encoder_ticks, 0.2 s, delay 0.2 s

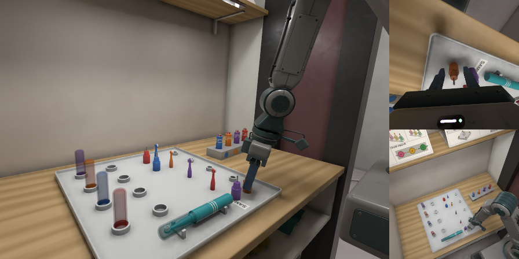R joints -27 29 0 140 -14 0 14, 391 168 36, 19 10 -98, -45 89 0, 45. Torso joints 584. Base. Camera 102 627 284, 73 -65 -21, -66 -75 3
1742,2375,2047,3636,1886,2043,2209,45,584,0,0,2048

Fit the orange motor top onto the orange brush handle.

1732,2400,2036,3629,1888,2023,2209,45,584,0,0,2048
